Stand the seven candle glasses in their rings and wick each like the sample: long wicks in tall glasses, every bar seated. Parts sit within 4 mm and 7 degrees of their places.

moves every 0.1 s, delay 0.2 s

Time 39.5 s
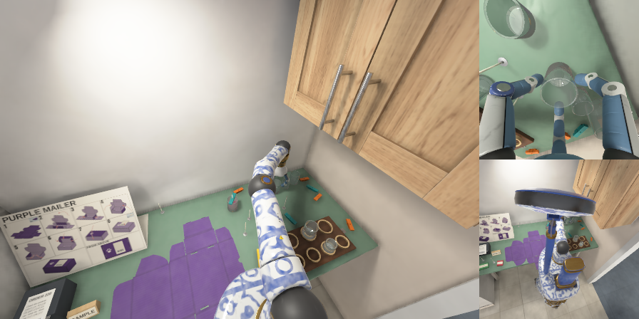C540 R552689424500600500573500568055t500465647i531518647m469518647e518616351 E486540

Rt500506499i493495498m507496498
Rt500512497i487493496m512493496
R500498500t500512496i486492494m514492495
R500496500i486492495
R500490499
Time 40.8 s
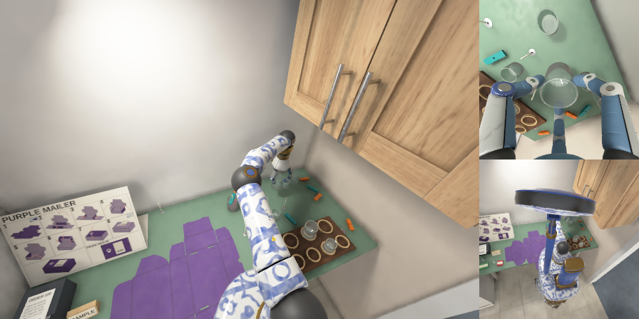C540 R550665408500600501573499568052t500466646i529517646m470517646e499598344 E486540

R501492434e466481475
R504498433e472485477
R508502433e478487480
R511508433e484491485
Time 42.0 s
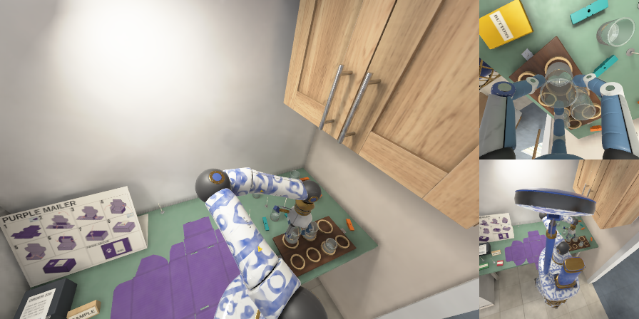C540 R558679346500600500573500568052t500466646i529517646m470517646e481591332 E486540

hold
hold
R499503500499500499500
R499508500499500498500
R500510501t500510497i487491495m513492495
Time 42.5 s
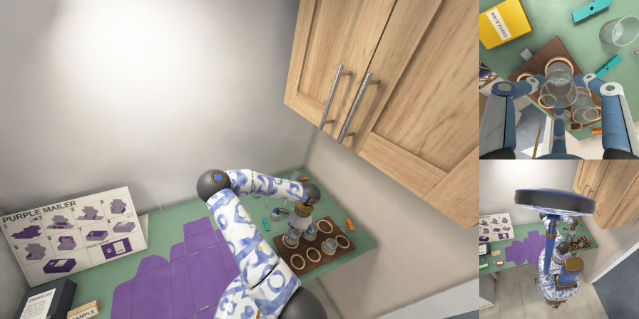C540 R558680345501600500573500568052t500466646i529517646m470517646e481592332 E486540

R500510500
R500509500
R500507500
R500504500
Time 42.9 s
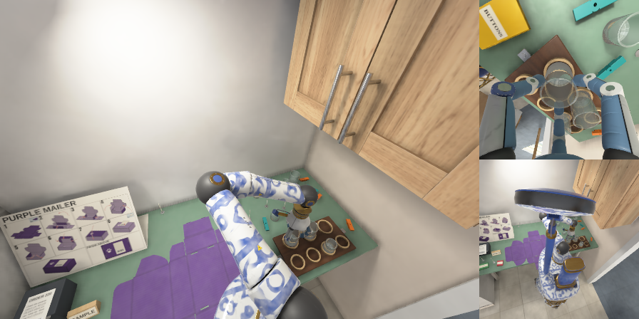C540 R557685346502600499573499568052t500466646i529517646m471517646e481595333 E486540

hold
R500500500
hold
Rt500508498i491494497m510494497
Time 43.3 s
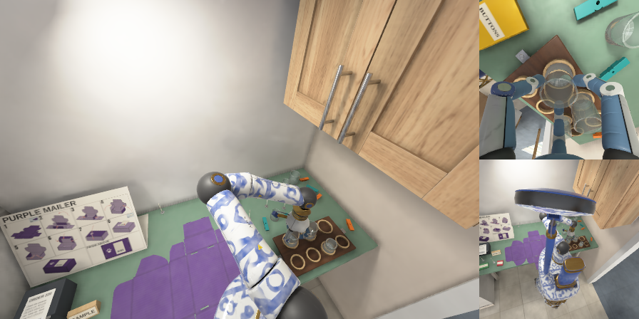C540 R558685346502600499573499568054t500465646i530517646m470517646e481595333 E486540

Rt500503499i497498499m503498499
R500499500t500499500i501500500m499500500
Rt500499500i501500500m499501500
Rt500498500i501501500m499501500
Rt500498500i502501500m498501500
R500498500t500495500i506503500m495503500
R500491500e497497497
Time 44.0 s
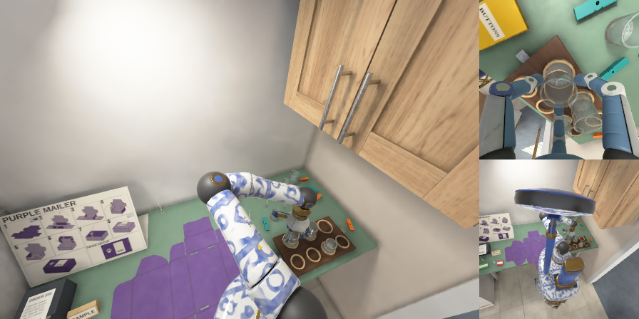C540 R558685346502600499573499568058t500463646i531518646m468518646e481595333 E486540

R499482502e496494495
R495478510t500498500e495492493
R490479522e493493492
R483487537e493499494
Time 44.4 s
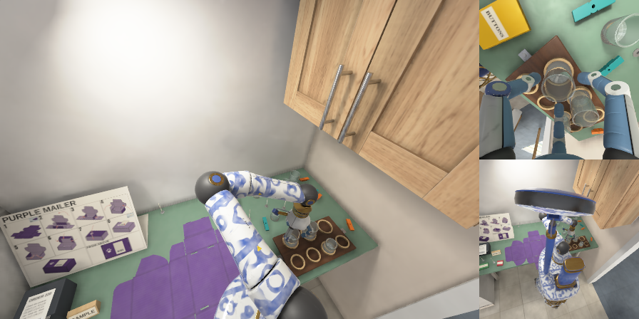C540 R557679347502600499573499568067t500458646i536521646m464521646e479593331 E486540

R476494550e494505497
R472501557e497510501
R470504560501500501500e499514504
R471506560e504515508
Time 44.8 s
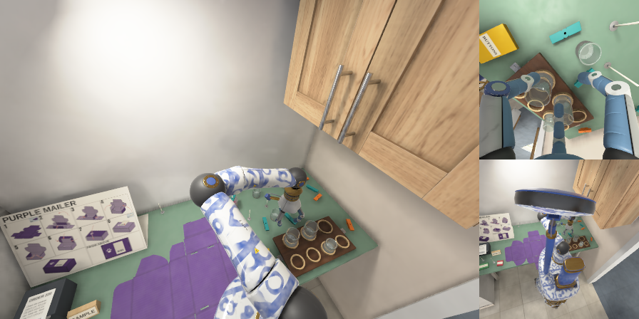C540 R546676369502600499573499568068t500458646i537521646m464521646e477594330 E486540

R471506561e508515511
R472507560e513515514
R472507560e516516515
R473507557e520517517
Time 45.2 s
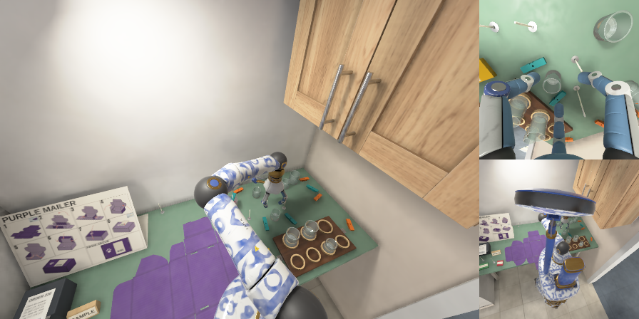C540 R535678395502600499573500568068t500458646i537521646m464521646e480600334 E486540

R475508551e522515516
R482510538e519515513
R489512523502500502500
R495509511
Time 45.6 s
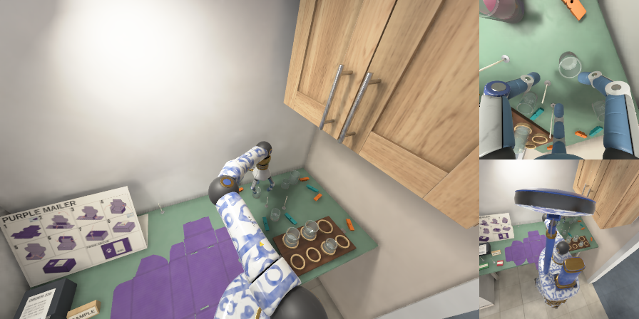C540 R526681412502600499573499568068t500458646i537521646m464521646e489608341 E486540

hold
hold
hold
R500506501t500504500i496498500m503498500
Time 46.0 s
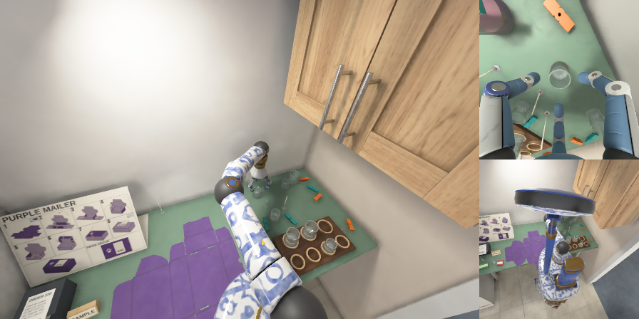C540 R525684415500600500573500568068t500458646i537521646m464521646e490609342 E486540

R499512501t500503500m504498500
R499519501t500501500i499499500m501500500
R500522500t500501500i498499500m502499500
R501519500t500506500i493496499m507496499
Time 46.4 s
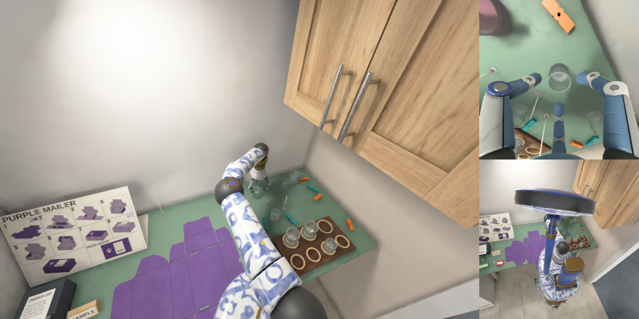C540 R524688416500600500573500568062t500460646i534519646m466519646e491611342 E486540

R501513500t500501500i498499500m501499500
R500507500t500505499i494497499m506496499
Rt500498501i503502501m497502501
Rm497502501
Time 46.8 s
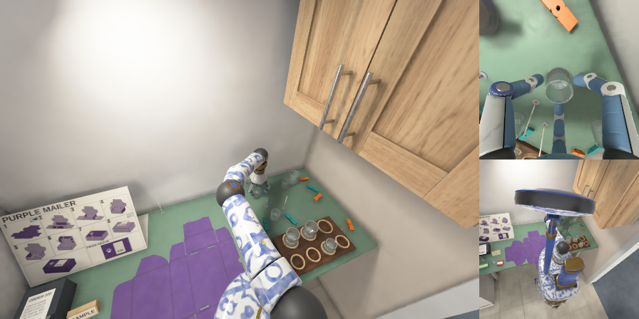C540 R525694416500600500573500568052t500464646i529517646m471517646e491614343 E486540

Rt500498501
hold
hold
Rt500506500i495497500m505497500
hold
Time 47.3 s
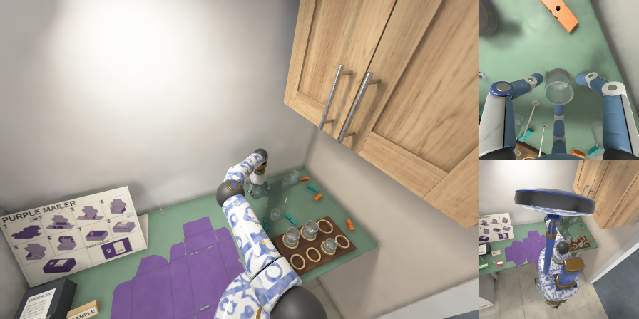C540 R524694416500600501573500568059t500463647i533519647m467519647e491614343 E486540

Rt500506500i495497500
Rt500506500i495497500m505497500
Rt500506500i495497500m505497500
Rt500506500i495497500m505497500
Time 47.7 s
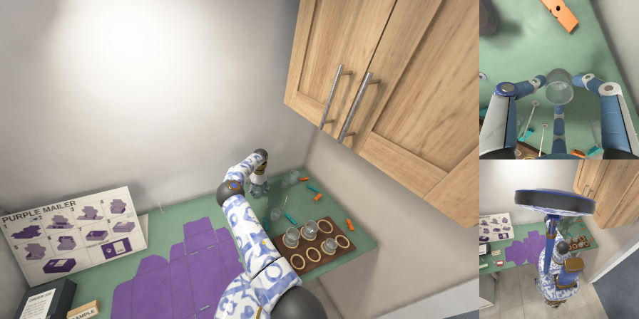C540 R524694416500600501573500568046t500470647i527515647m473516647e491614343 E486540

Rt500503499i496498499m503498499
Rt500507497i491495496m508495497
Rt500511495i486492493m513492494
Rt500512495i485491493m515492493
R500498500i486491494
